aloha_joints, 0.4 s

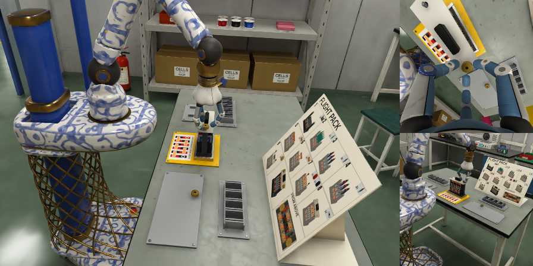R joints -14 20 -42 114 22 56 24, 428 -121 149, 0 11 -99, 44 -89 -9, 31, tips 0 -24 146, 20 12 147, -21 12 147. Torso joints 527. Base. Camera 439 -1007 658, -3 85 -53, 100 6 4
[-0.243, 0.341, -0.733, 1.994, 0.390, 0.975, 0.418, 0.22, 0.000, -0.024, 0.146, 0.020, 0.012, 0.147, -0.021, 0.012, 0.147, 0.527, 0.000, 0.000, 0.000]

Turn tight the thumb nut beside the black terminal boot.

[-0.091, 0.309, -0.552, 1.992, 0.319, 0.957, -0.435, 0.22, 0.000, -0.024, 0.146, 0.020, 0.011, 0.146, -0.021, 0.011, 0.146, 0.527, 0.000, 0.000, 0.000]
